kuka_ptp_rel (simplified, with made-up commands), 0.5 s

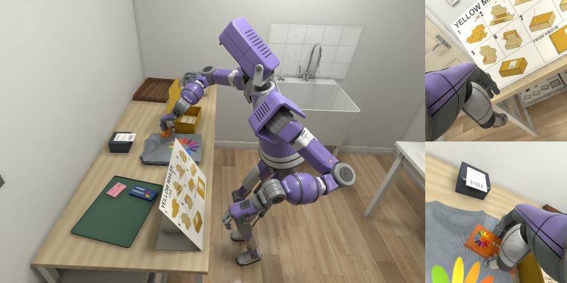R joints 91 59 -93 111 36 -80 100, 497 -291 914, 0 0 -100, 79 -62 0, 42, tips 15 15 124, 21 72 125, 4 72 125, -13 72 121. L joints -37 32 50 135 64 -55 -12, 251 402 923, 9 0 -100, -99 9 -9, 41, tips 15 -19 124, 21 -75 125, 4 -75 125, -12 -75 122. Torso joints 479. Base. Camera 472 1006 1796, -15 -79 -60, -99 17 3

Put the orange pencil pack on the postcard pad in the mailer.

R: PTP_REL {A1 -2.22, A2 15.63, A3 -0.86, A4 10.39, A5 -3.12, A6 10.55, A7 -8.55}
R: GRIP(27.7)
L: PTP_REL {A1 0.01, A2 0.03, A3 0.00, A4 -0.10, A5 0.08, A6 0.03, A7 -0.07}
